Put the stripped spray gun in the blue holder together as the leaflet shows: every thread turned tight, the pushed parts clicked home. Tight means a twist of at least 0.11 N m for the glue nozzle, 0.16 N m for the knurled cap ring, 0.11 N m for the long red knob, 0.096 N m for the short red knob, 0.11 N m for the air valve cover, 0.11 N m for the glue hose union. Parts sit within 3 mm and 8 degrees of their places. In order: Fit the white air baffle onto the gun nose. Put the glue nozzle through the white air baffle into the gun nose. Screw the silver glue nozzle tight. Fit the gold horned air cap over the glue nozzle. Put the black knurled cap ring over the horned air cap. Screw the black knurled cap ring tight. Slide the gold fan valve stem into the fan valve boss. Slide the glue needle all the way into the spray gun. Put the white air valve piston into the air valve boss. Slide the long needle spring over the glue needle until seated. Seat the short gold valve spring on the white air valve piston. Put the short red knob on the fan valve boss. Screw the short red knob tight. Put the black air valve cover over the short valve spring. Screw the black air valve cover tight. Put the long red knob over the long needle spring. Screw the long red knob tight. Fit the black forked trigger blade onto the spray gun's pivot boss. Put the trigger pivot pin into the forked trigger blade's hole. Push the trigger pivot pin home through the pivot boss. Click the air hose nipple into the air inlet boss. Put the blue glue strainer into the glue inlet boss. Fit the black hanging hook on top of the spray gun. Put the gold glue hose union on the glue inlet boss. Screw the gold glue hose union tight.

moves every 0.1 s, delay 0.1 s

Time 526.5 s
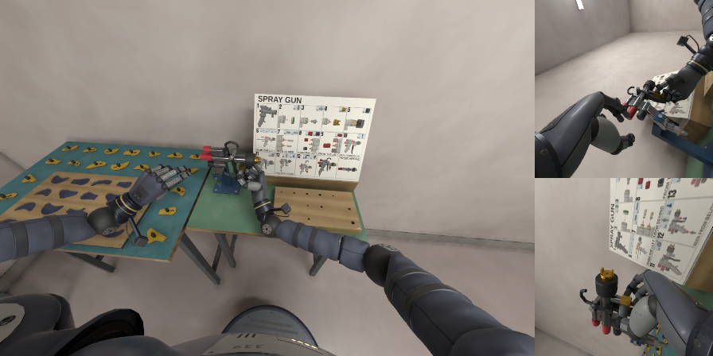C547 R476601355423443528535499594007t517532605i517564609m507545563r490543556l478542551e569613282 L434600344549526583438578512030t515475625i524430625m506431626r490460566l479460559e362556257

hold
hold
R500501502
R501501503497501495500
R501501505495501489500t501503499
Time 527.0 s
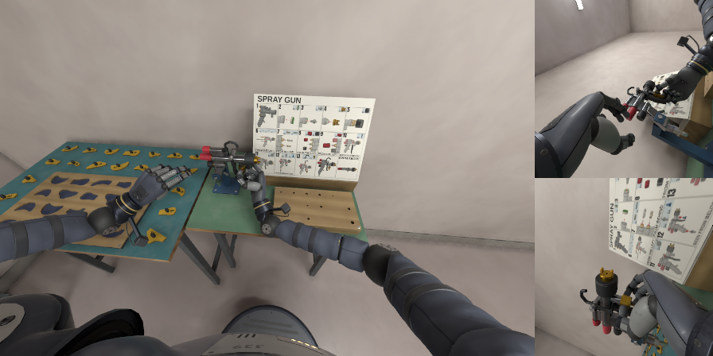C547 R476601356422444529535499594007t517532605i517564609m507545563r490543556l478542551e569613283 L435600344549526583438578513030t515475625i524430625m506431626r490460566l479460559e363556258

R501500503495497487500
R501500502496494487500i501493497
R500500502496492487500
R500500502496490488500
R500500502497489490500e518480511
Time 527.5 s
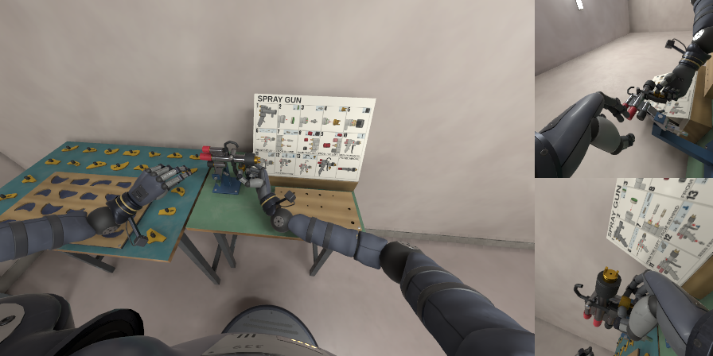C547 R476602355409466525527500596008t518530606i518562608m507545563r490543556l478542551e578609283 L435600344549526583438578512030t515475625i524430625m506431626r490460566l479460559e362556257

R500501503498490493500
R500503502499494496500
R500505502500498498500
hold
hold
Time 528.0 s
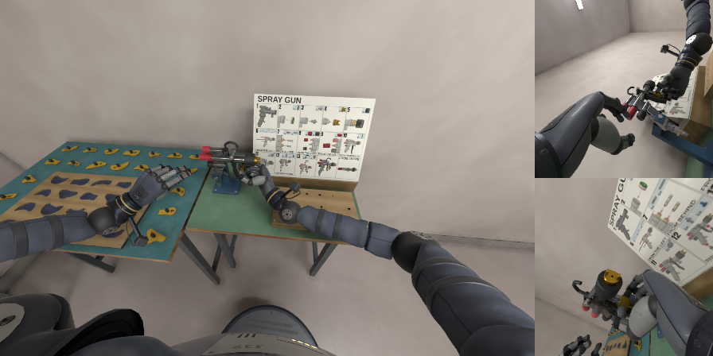C547 R476603355405474515515500599008t519530607i518562608m507545563r490543556l478542551e584603286 L435600344549526583438578512030t515475625i524430625m506431626r490460566l479461559e362556258

hold
R500503502t500503498i501497499
R501502502t499500500i500499500
R506501501499501497500t500498500i500501500
R511501499499503495500t499497501i499503500
R514501497499504495500t499496499i499504499
R513500495499503495500t499501499i501495499m499499512r500497510l501497509
R507499492t499501499i501494500
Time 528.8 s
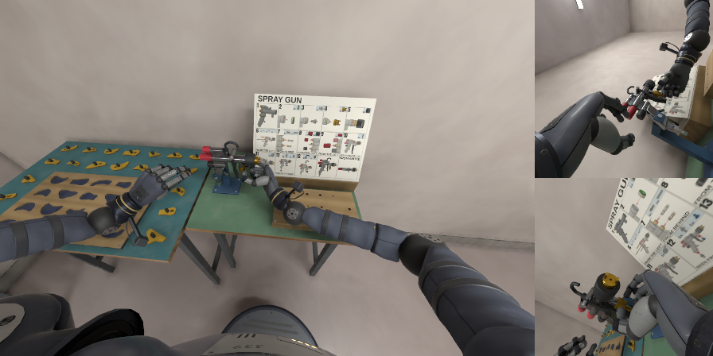C547 R481604354404481519520500598014t518526607i517565608m507545563r490543556l478542551e590602283 L435600344549526583438578512030t515475625i524430625m506431626r490460566l479460559e362556257

R499499488t499501500
R494501487i500495500l500500502
R493500488i501495500
R492500489500500500500i501495500
R491500491i501495500
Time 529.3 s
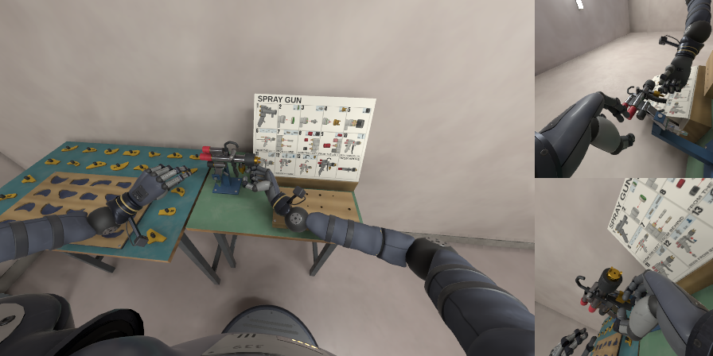C547 R479604348404483520520500598007t517527607i519556608m506544574r490540566l479539560e590604282 L435600344549526583438578512030t515475625i524430625m506431626r490460566l479461559e363556257

R492500494t500503499i500498499
R493499496t501506498i500496497m500500498r500501498l500501498
R495499498t501510497i501494496m501500497r500500497l501500497
R496500499t501510496i501493496m501500497l501500497
Rt501508497i501493497m500500497r500500497l501501497
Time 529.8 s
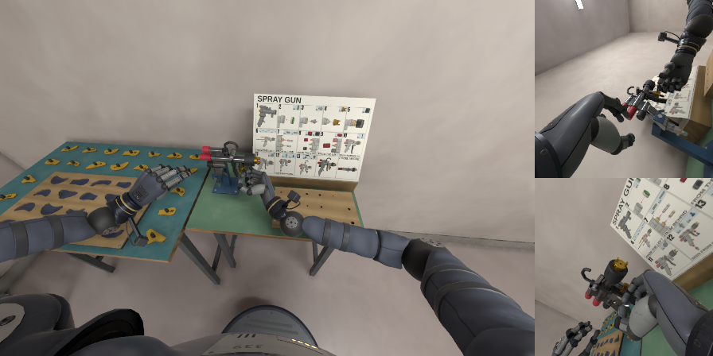C547 R476604346404483520520500598000t518535604i520549605m506544572r490540564l479539558e588605282 L435600344549526583438578512030t515475625i524430625m506431626r490460566l479460559e363556257

R499500500t501507498m500500497r500500497l501501497
R497500501t500503500i500498500m500500497r500500497
R497500503t500501501i499501501m500500497r500501497l500500498
R502500508i499502501m500500497l500501498
R506501514t500501500l500501499
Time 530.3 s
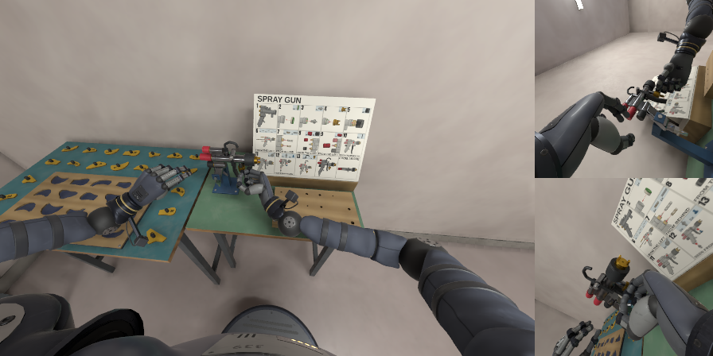C547 R475603347404483520520500598000t518536605i520547606m507544567r490541559l479540554e587605283 L434600344549526583438578512030t515475625i524430625m506431626r490460566l479460559e362556258

R509502519m500501500r500501500
R507501520m500500501r500500501l500500501e501494506
R502501516
Rm500500501r500500501
hold
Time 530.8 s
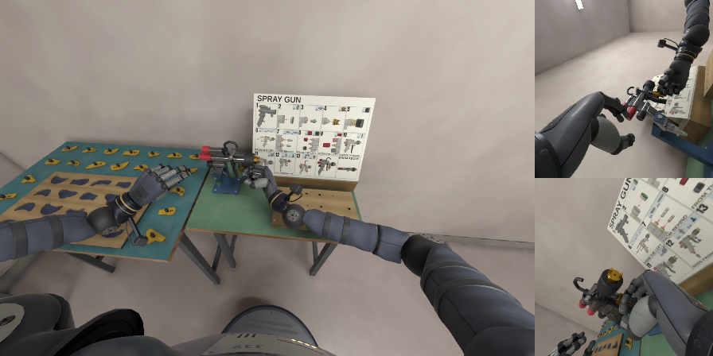C547 R479603352404483520521500598000t518536606i520547605m507544567r490541560l478541554e588603283 L434600344549526583438578512030t515475625i524430625m506431626r490460566l479460559e362556257

hold
R502499500l501499501
R505499497
R503499492
R498500488t500505498i500497498
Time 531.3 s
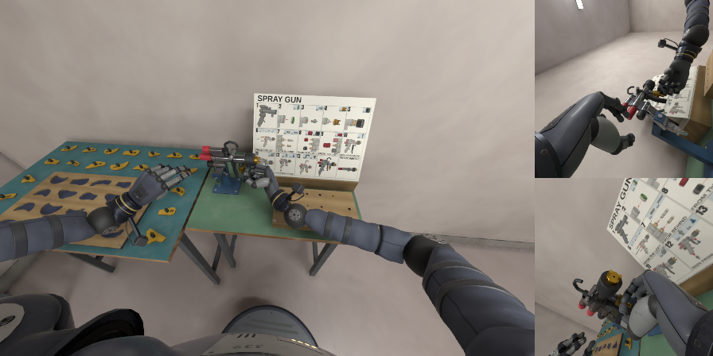C547 R480603352404483520520500598000t518536606i520549606m507544568r490541560l479540555e590602283 L435600344549526583438578512030t515475625i524430625m506431626r490460566l479460559e363556257

R492500486t501508496i501494496m500500499r500500499l500501499
R487500487t501509496m500500497r500501498l500501498
R488500494t500503499i500498499r500501497
R493500502t500499501i499501501m500500497l500501498
R501500508t500499500m500500499l500500499
